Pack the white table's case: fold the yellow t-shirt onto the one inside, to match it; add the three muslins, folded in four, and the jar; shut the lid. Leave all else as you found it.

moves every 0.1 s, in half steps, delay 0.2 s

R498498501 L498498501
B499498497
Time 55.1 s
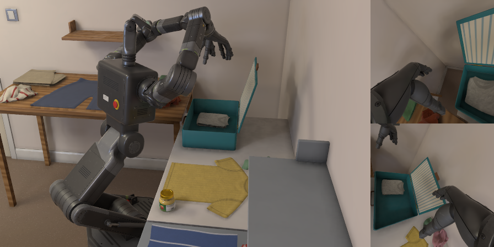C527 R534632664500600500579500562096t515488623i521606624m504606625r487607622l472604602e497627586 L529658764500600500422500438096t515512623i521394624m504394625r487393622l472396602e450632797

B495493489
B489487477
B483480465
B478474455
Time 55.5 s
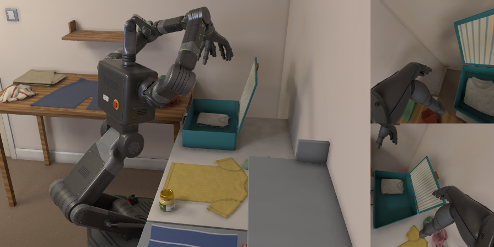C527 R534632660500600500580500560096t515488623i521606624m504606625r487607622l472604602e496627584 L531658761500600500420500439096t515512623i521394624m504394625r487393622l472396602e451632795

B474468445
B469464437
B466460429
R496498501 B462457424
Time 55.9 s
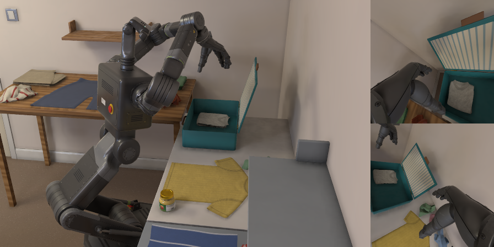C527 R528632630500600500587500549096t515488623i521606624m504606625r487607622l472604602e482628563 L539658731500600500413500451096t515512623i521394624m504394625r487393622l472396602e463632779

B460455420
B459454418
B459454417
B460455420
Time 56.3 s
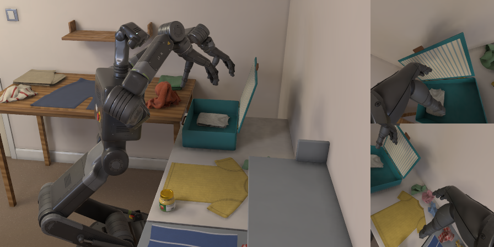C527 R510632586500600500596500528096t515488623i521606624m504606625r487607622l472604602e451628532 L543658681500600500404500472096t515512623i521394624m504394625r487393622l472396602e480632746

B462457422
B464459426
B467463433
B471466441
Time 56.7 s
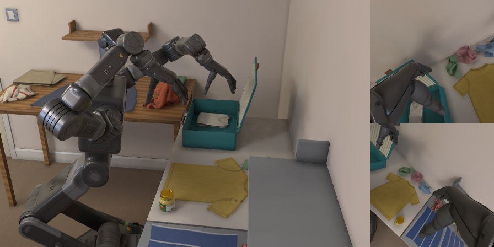C527 R481632545500600500600500505096t515488623i521606624m504606625r487607622l472604602e411627506 L535658630500600500400500494096t515512623i521394624m504394625r487393622l472396602e489632707

B476471450
B481477460
B486483471
B492490482
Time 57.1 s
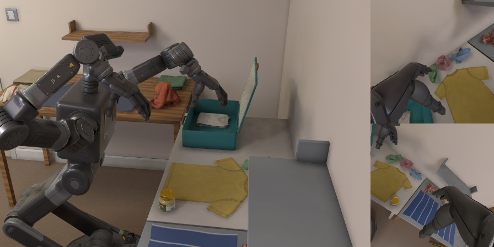C527 R455632520500600501599500489096t515488623i521606624m504606625r487607622l472604602e378627493 L522658596500600500401500511096t515512623i521394624m504394625r487393622l472396602e490632678

hold
hold
hold
hold
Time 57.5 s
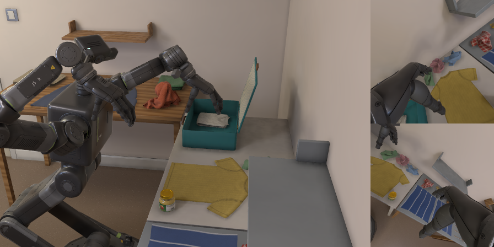C527 R448632515500600500599500484096t515488623i521606624m504606625r487607622l472604602e366627490 L518658587500600500401500515096t515512623i521394624m504394625r487393622l472396602e489632668

L497498497
hold
hold
hold
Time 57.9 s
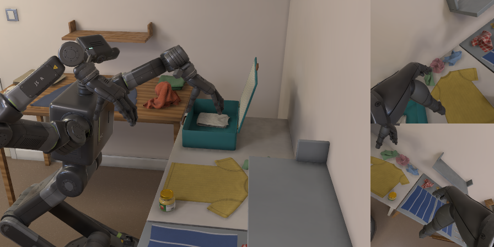C527 R449632515500600500599500485096t515488623i521606624m504606625r487607622l472604602e367627490 L519658587500600500401500515096t515512623i521394624m504394625r487393622l472396602e489632668

R506504504500498500500t500501500i500499500m500499500r500499500l500499500 L513528523500512500500t500499500i500501500m500501500r500501500l500501500
R511512500500494500500t500506501i500494501m500493500r500493500l500495503 L525556542500526500500t500494501i500506501m500507500r500507500l500505503
R515516500500494500500t500511501i500489501m500488500r500488500l500492504 L533576556500534500500t500489501i500511501m500512500r500512500l500508504
R516516502500494500500t500515501i500486501m500488500r500488500 L533576556498534501500t500485501i500514501m500512500r500512500
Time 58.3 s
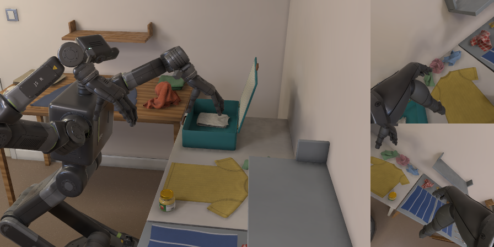C527 R449632515500600500599500485096t515489623i521604625m504606625r487606622l472603603e367627490 L520661589500600500402500520096t515511623i521396625m504395625r488394622l472397603e489633669

R513516501500494500500t500513500i500488500m500488500r500488500l501493503 L532576554500534500500t500487500i500512500m500512500r500512500l501507503
R513516499500492500500t500512500i500489500m500488500r500488500l501493503 L530574553500534500500t500488500i500511500m500512500r500512500l501507503e496558571
R512516497498492501500t500513500i500489500m500488500r500488500l500489502 L530574553500534500500t500487500i500511500m500512500r500512500l500511502
R513516499498492501500t500512500i500489500m500488500r500488500l500486501 L531574554498534501500t500488500i500511500m500512500r500512500l500514501
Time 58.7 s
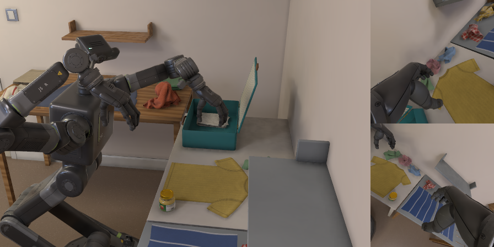C527 R452636515500600501599500490068t515506624i521588626m504589625r488589622l472594607e369630487 L527676600500600500409500542068t515494624i521412626m504411625r488410622l472406607e492647684

R513516501500494500500t500504500i500499500m500499500r500495500l500492500 L532574554498532501500t500496500i500501500m500501500r500505500l500508500
R513516501500494500500t501516497i500492499m500496499r500495500l500494500 L532574554500532500500t501484497i500508499m500504499r500505500l500506500
R513516499499494498500t500501500i500496500m500496500 L532574554500534500500t500499500i500504500m500504500
R513516499499492498500t500507499i500494499 L532574554500534500500t500493499i500506499
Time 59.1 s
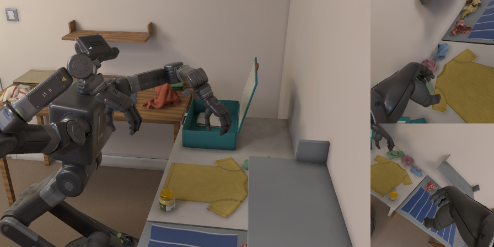C527 R455639514500600500600500495047t515517624i521579626m504580625r488577622l473580609e371632485 L533691610500600500421500561047t515483624i521421626m504421625r488422622l473420609e490658697

R512516502500492500500t501519496i500488498m500492499 L531574554499534498500t501481496i500512498m500508499e481542538
R512516502500494500500t500497501i500501500m500499500 L531574554499534498500t500503501i500499500m500501500
R513516501500494500500 L532576554500534500500
R513516499500494500500 L532574554500534500500
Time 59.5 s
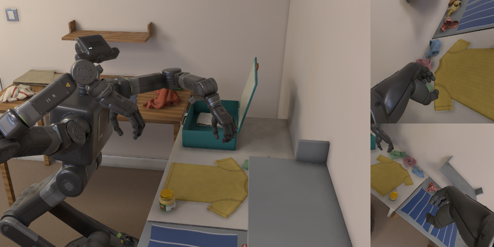C527 R457643514500600500600500500021t516533622i521567624m504572625r488575622l472577609e373634483 L539706620500600500437500578021t516467622i521433624m504429625r488425622l473423609e486668705

R513516499500494500500 L532574552500534500500
R513514499500494500500 L529570551499532498500m500499500
R507508501 L517546532500522500500
L508518514
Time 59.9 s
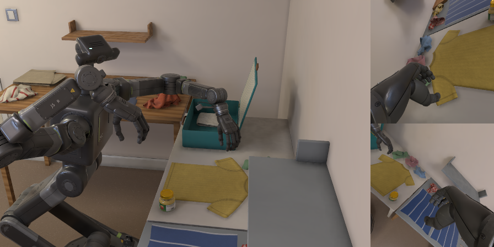C527 R460647513500600500600500504039t515520625i521574625m504574625r488575622l472577609e375636482 L546721630500600500457500590039t515480625i521426625m504426625r488425622l473423609e484676708

hold
L498496501
R498498501
hold
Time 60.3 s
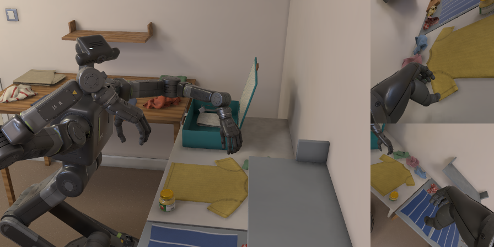C527 R461647513500600500600500505039t515520625i521574625m504574625r488575622l472577609e375637481 L548725633499600500463500593039t515480625i521426625m504425625r488425622l473423609e484680708

L499498503
L499496503
R499496503
hold
hold
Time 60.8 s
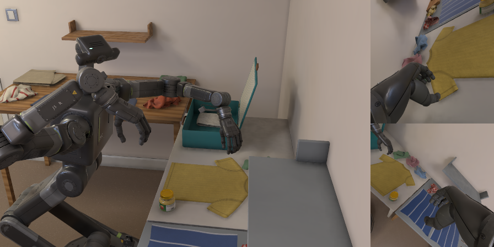C527 R461648513500600500600500505039t515520625i521574625m504574625r488575622l472577609e375637481 L547725633500600500463500593039t515480625i521426625m504425625r488425622l473423609e484680708

L499498503
hold
R498498501
R499502498
R504506494504498499500
R509514490507498497500
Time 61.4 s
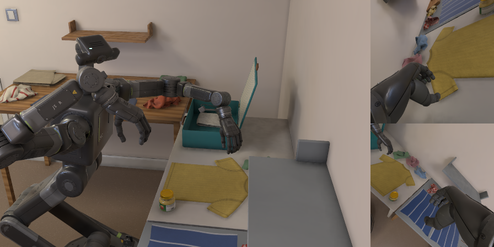C527 R461647513500600500600500505039t515520625i521574625m504574625r488575622l472577609e375637481 L547725633500600500463500593039t515480625i521426625m504425625r488425622l473423609e484679708

R516520485512498497500e508534484
R521530483516496496500e514544481
R526536485517494495500e515554479
R534546488520494496500
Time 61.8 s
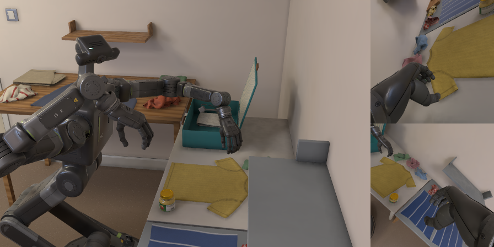C527 R463651511501600506600499506039t515520625i521574625m504574625r488575622l472577609e377642479 L547725633500600500463500593039t515480625i521426625m504425625r488425622l473423609e484679708

R543552494520492496500
R553562502523488497500
R560568515523484497500e557584481
R565572532523482497500e568584486
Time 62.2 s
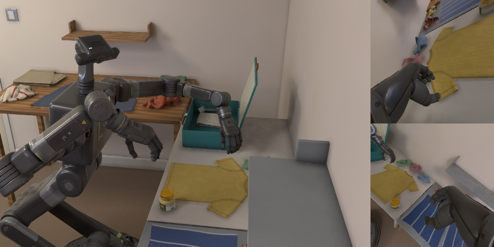C527 R471660509503598520599495511039t515520625i521574625m504574625r488575622l472577609e382654475 L547725633500600500463500593039t515480625i521426625m504425625r488425622l473423609e483679708

R570576551521478498500e581586493
R578576574518474497500e591582500
R577574594516472496500e601574511
R575570616513468495500e610566520
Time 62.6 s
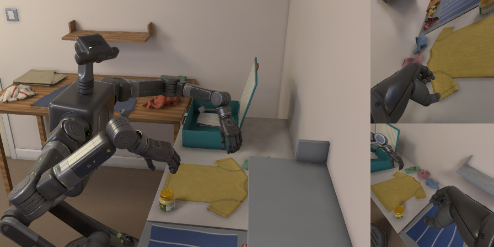C527 R484675517500594535597491523039t515520625i521574625m504574625r488575622l472577609e395671472 L547725633500600500463500593039t515480625i521426625m504425625r488425622l473423609e483679708

R568566636509464494500e619558532
R560560653504460494500e622546541
R547554664500458494500e624534551
R534550674497456493500e624522560
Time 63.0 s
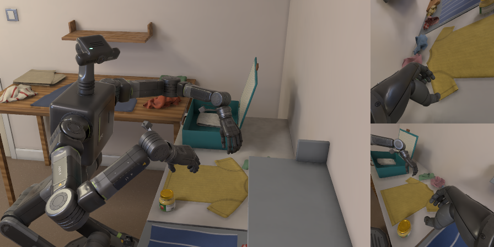C527 R499689540494591541589486544039t515520625i521574625m504574625r488575622l472577609e417684475 L548725633500600500463500593039t515480625i521426625m504425625r488425622l473423609e483679708

R517544676492456490500e618510569
R501542674488456487500e612500575
R488540667486456486500e603490579
R476542654485458484500e592482579
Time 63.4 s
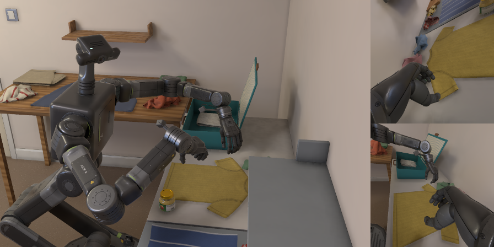C527 R505699574486593535571485569039t515520625i521574625m504574625r488575622l472577609e441689487 L548725633500600500463500593039t515480625i521426625m504425625r488425622l473423609e483679708

R470540639482460483500e582476581
R465540622482462483500e570472577
R461538606482464483500e561470577
R461538589483468485500e549472569
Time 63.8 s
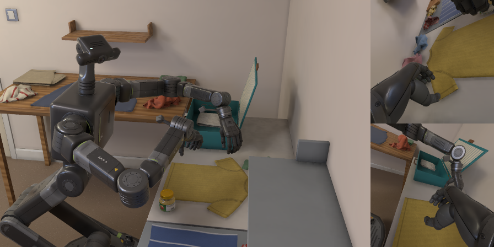C527 R501708603487597520547488588039t515520625i521574625m504574625r488575622l472577609e460686503 L548725634500600500463500593039t515480625i521426625m504425625r488425622l473423609e483679708

R462534571485472484500e538474562
R467530557486476486500e531476554
R472526544489480489500e522478545
R480522530491486493500e517486536
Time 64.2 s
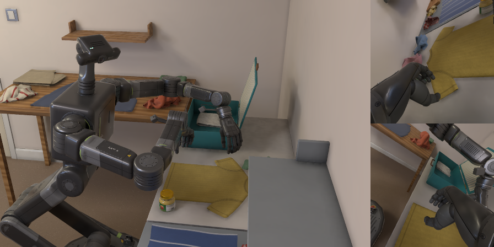C527 R494716619495600506526495597039t515520625i521574625m504574625r488575622l472577609e471680517 L548725634500600500463500593039t515480625i521426625m504425625r488425622l473423609e483679708

R486512519495490493500e512488523
R491506510496494495500
hold
R497498499
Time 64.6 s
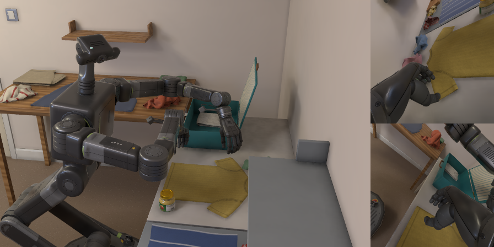C527 R491720625500600500516500599039t515520625i521574625m504574625r488575622l472577609e474676524 L548725634499600500463500593039t515480625i521426625m504425625r488425622l473423609e483679708

R497498497
hold
hold
hold
hold
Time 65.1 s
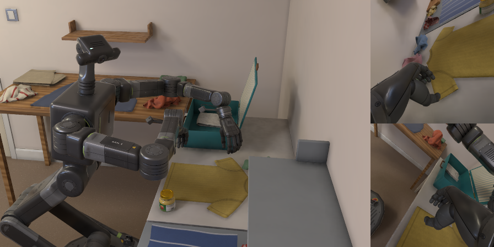C527 R490720625500600500516500599039t515520625i521574625m504574625r488575622l472577609e475676525 L548725634500600500463500593039t515480625i521426625m504425625r488425622l473423609e483679708

R497498497
hold
R497498497
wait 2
R496530495 L497520493
R495562493 L497540488
R494578491503500501500 L497552486e501518491
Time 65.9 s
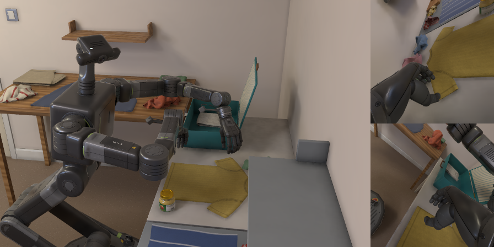C527 R490720625500600500516500599039t515520625i521574625m504574625r488575622l472577609e475676525 L548725634500600500463500593039t515480625i521426625m504425625r488425622l473423609e483679708

R496564495 L498544490499498498500
R496548495 L499534492
R495536498 L496528495
R497524499 L499520496
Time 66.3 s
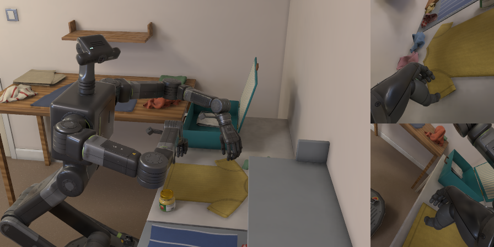C527 R490733624499600501516499599039t515520625i521574625m504574625r488575622l472577609e473683523 L548734632500600500462500593039t515480625i521426625m504425625r488425622l473423609e484682707

R497516499 L499514498
R499510498 L499510498
R499506498 L497506499
hold
